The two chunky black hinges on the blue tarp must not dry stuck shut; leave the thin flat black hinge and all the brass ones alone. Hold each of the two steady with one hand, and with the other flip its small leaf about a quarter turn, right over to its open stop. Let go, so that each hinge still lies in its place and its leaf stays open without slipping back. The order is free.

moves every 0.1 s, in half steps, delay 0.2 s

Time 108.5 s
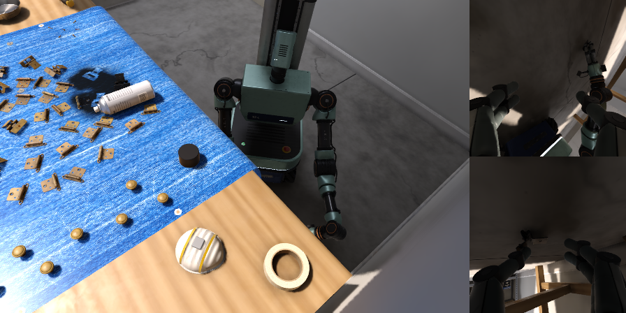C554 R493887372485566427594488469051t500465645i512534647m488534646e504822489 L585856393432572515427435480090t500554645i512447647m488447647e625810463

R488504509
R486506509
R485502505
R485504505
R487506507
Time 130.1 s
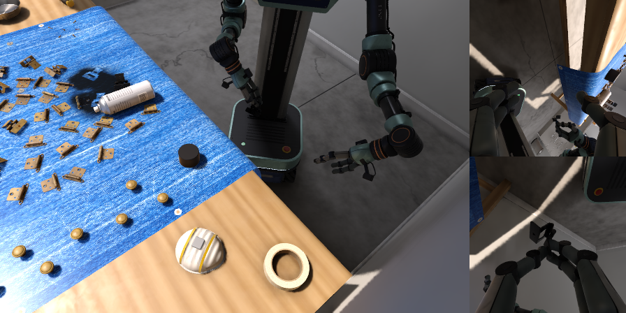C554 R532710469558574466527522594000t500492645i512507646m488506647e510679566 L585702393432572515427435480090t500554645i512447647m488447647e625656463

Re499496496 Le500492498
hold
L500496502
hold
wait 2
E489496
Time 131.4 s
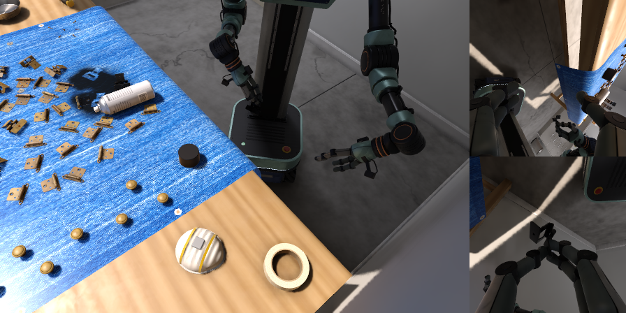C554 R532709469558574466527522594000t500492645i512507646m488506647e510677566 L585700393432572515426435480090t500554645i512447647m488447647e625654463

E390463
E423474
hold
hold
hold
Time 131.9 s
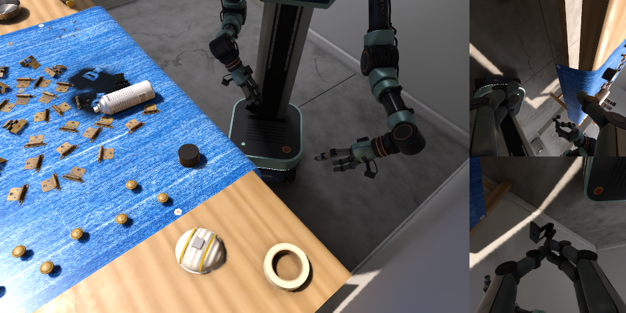C554 R532709469558574466527522594000t500492645i512507646m488506647e510677566 L585700393432572515426435480090t500554645i512447647m488447647e625654463

hold
hold
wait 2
R496492498500496500500
R491486496497492501500
R482478491496490503500
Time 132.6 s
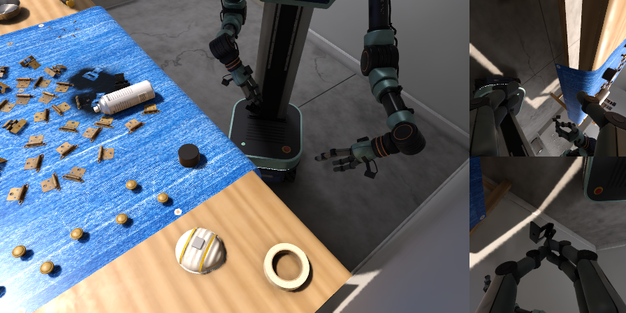C554 R532709469558574466526522594000t500492645i512507646m488506647e509678566 L585700393432572515426435480090t500554645i512447647m488447647e625654463

R476472489495486502500
R469460486494482504500
R462454482496478505500
R451442477497474507500
R441436475497472507500t500511495m500490496
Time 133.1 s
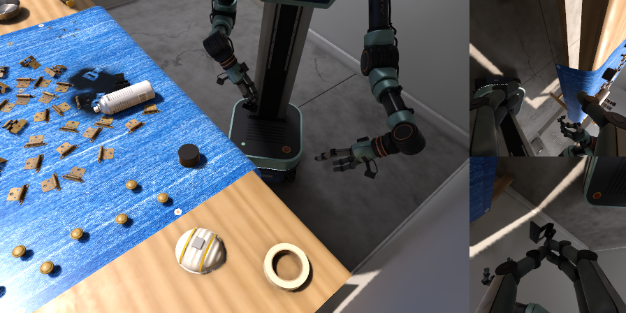C554 R526701466560574471514527595000t500492645i512507646m488506647e491680558 L585700393432572515427435480090t500554645i512447647m488447647e625654463

R434436476498474508500t500512494i500492496m500489495
R428440479502478510500t500514493i500491496m500488494
R424446482504484511500i500490496m500487494
R422450483506486511500
R416456485508490511500
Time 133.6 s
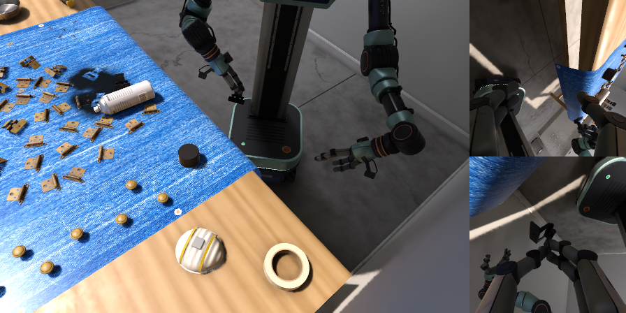C554 R511688460560578483492527596000t500492645i512507646m488505647e465674542 L585700393432572515426435480090t500554645i512447647m488447647e625654464

R416462485510494507500
R415466489510498507500
R414468490509500504500
R410468493509502504500
R412472494510504502500
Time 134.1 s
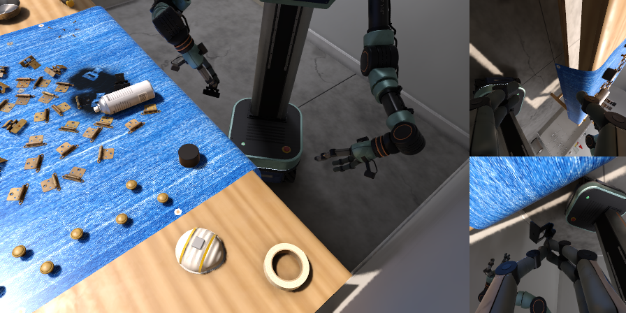C554 R489677456554584494482519597000t500492645i512507646m488505647e444657532 L585700393432572515426435480090t500554645i512447647m488447647e625654464

R411474496508506502500t500512494i500492496m500489495
R410474499508508502500t500510495i500494497m500491496
R410474504506510501500
R411478507507510499500
R409478510505510498500i500493497
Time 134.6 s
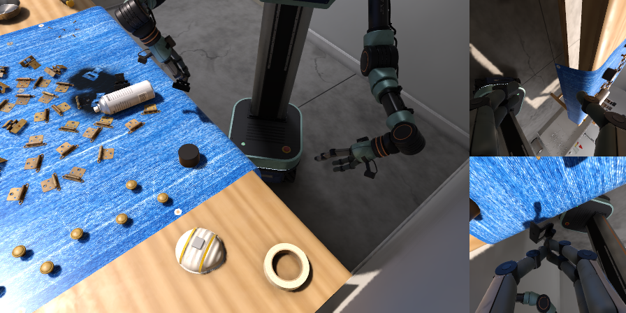C554 R465670454553585499486510599000t500492645i512507646m488505647e432642531 L585700393432572515426435480090t500554645i512447647m488447647e625655464

R411480511505512498500
R409482515504514497500
R410484517502514496500
R410488522502514496500
R411490524502514496500
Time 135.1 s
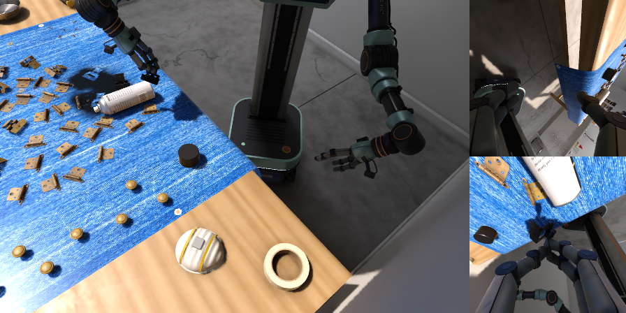C554 R438664456555583496498505600000t500492645i512507646m488505647e426627535 L585700393432572515426435480090t500554645i512447647m488447647e625655464

R414492528499516497500
R414496532497518496500t500511495m500490495
R414502537496518498500t500510495
R415506540496518498500
R420512544496518500500t500511495
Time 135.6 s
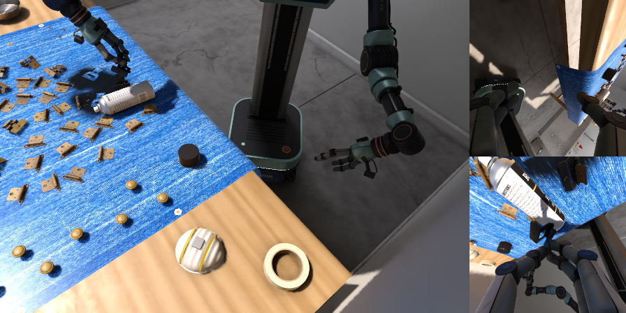C554 R414663463557581488513506599000t500492645i512507646m488505647e424620537 L585700393432572515426435480090t500554645i512447647m488447647e625654464

R424516548496518500500
R429522557495516502500t500510495m500491496
R433528562494514504500
R442534566496510505500
R453538566496506505500
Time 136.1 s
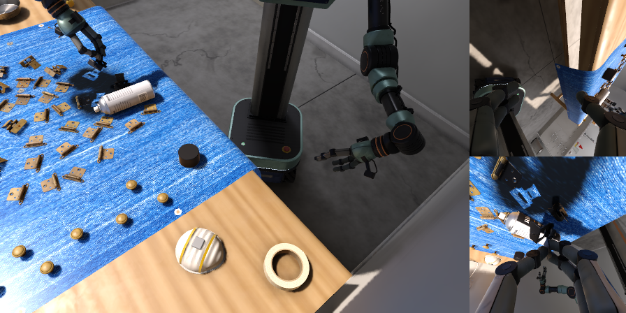C554 R392668475555580475529510595000t500492645i512507646m488505647e423617539 L585700393432572515426435480090t500554645i512447647m488447647e625654464

R472548564494500504500
R487556560492496503500
R506554547489492499500
R520546534489492495500
R526536521490494493500
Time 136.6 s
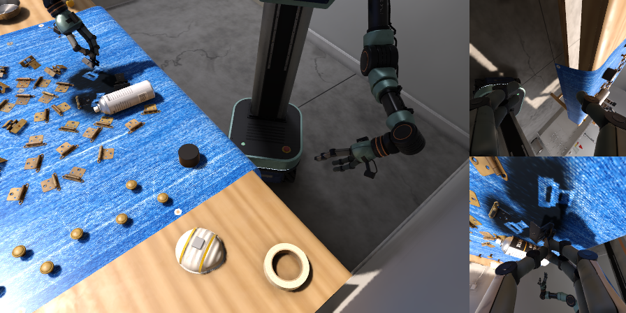C554 R383680489553579469531516594000t500492645i512507646m488505647e423618541 L585700393432572515426435480090t500554645i512447647m488447647e625654464

R524528514492494494500
R520518509494496495500
R515510505
R509504504498500499500
hold
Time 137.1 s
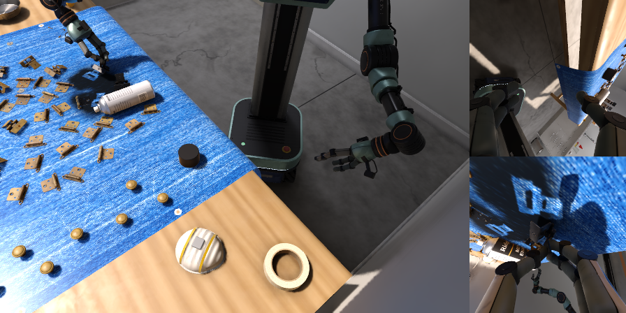C554 R388690494559573465527523594000t500492645i512507646m488505647e425624544 L585700393432572515426435480090t500554645i512447647m488447647e625654463

hold
hold
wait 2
R505496503
R508496502
hold
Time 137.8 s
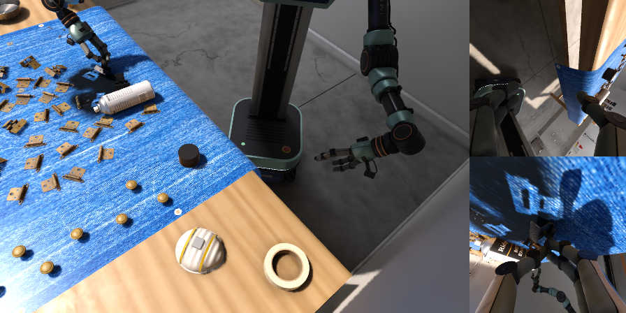C554 R388690495559573465527523594000t500492645i512507646m488505647e425624544 L585700393432572515426435480090t500554645i512447647m488447647e625654464

hold
hold
R503500504
R503506504
R503510504
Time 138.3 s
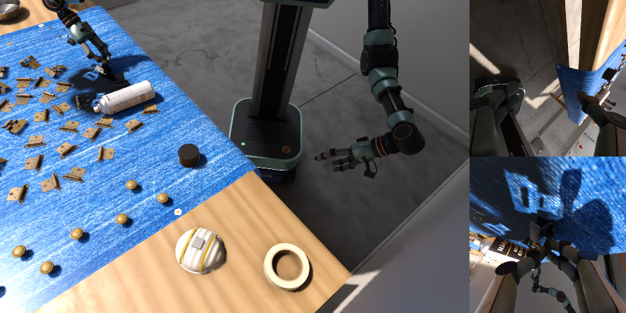C554 R389690495559573465527523594000t500492645i512507646m488505647e424623545 L585700393432572515426435480090t500554645i512447647m488447647e625654464

R503510504
R503506504
R503504504
R503502504504500500500
R502498501507500499500
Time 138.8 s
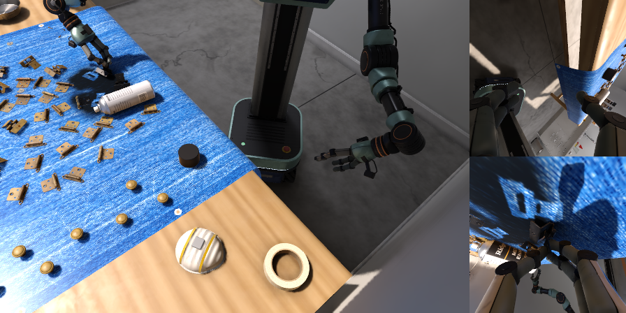C554 R389693495559573465527523594000t500492645i512507646m488505647e425626543 L585700393432572515426435480090t500554645i512447647m488447647e625654464

R500496500508500497500
R501498498509500495500
R500498500509500495500
R503496499507500494500e506496441
R507496499t500510496
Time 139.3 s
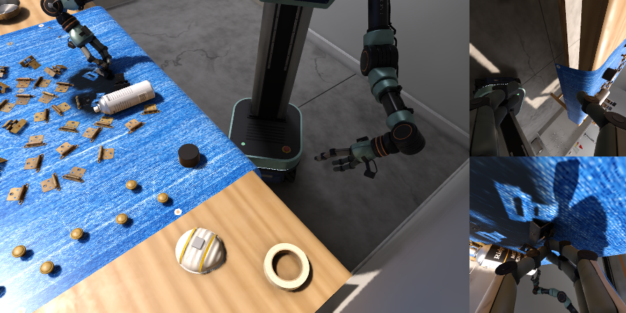C554 R388694495561573470527515595000t500492645i512507646m488506647e426629533 L585700393432572515426435480090t500554645i512447647m488447647e625654464

R507498499503498499500
hold
hold
hold
hold
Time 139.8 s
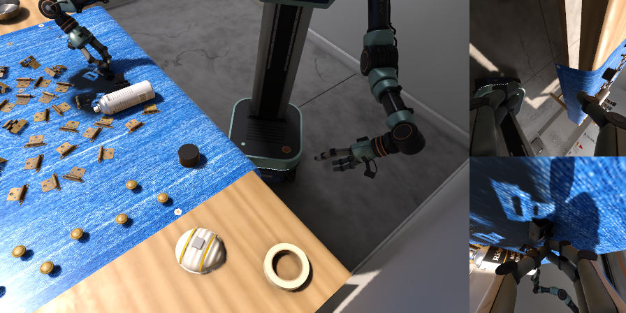C554 R389694494562573472527513595000t500492645i512507646m488506647e427628529 L585700393432572515426435480090t500554645i512447647m488447647e625655464

hold
R500498504496500503500
R502498505494500504500
R505498504494500504500
R506498505495500502500t500508496i500495498m500492496
R505498503t500503499i500498499m500497499
Rt500499500i500501500m500501500
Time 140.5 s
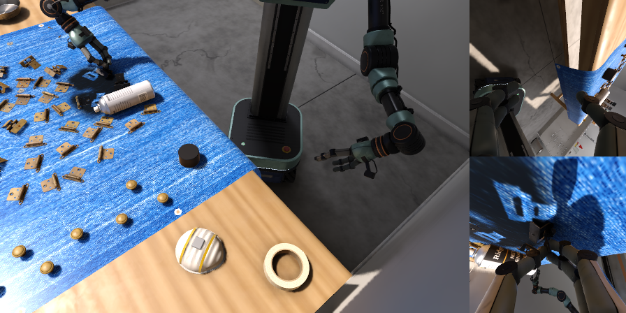C554 R389694495561573470526517595000t500492645i512507646m488506647e426629536 L585700393432572515426435480090t500554645i512447647m488447647e625654464

Rt500498500i500502500m500502500
Rt500497500i500503500m500503500
R504498502499500502500t500496500i500504500m500504500
Rt500488500i500513500m500513500
Rt500484500i500516500m500517499
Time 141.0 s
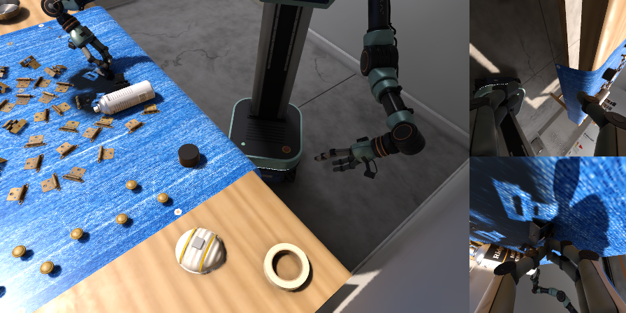C554 R389694495561573469527518595003t500489645i512510646m488508647e426629537 L585700393432572515426435480090t500554645i512447647m488447647e625654464

Ri500513500
Rt500493500
hold
hold
hold
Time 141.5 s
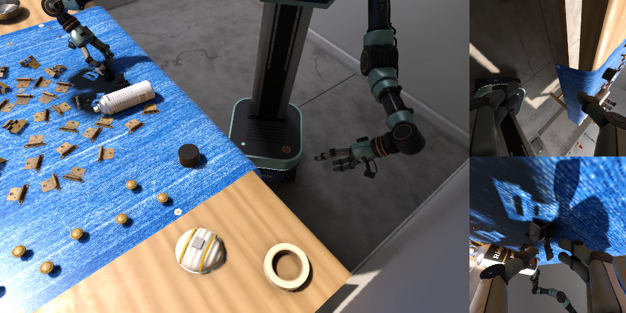C554 R389694495560573469526518595034t500473646i512525646m488525646e426629538 L585700393432572515426435480090t500554645i512447647m488447647e625654464

hold
R503494504 L502494501
R503484504e501488498 L502486501e499484497
R504470502e501474498 L502472501e499468497
R504458502e500460500 L503458504e499458497
R505448503e499454506 L503448504e498456499
R504444502e498450508 L501446503e499454497
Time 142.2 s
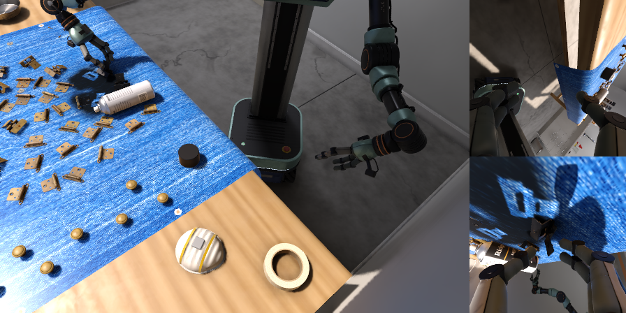C554 R389690495560573469526518595036t500473646i512526647m488526646e426624538 L585696392432572515426435480090t500554645i512447647m488447647e625649463

R504446502e499452506 L501450503e499454497
R504452502e500456500 L502454501e499454497
R504454502e501458498 L502456501e499454497
R504456502e501460498 L502456501e499454497
R503456504e501460498 L501458503e499456497
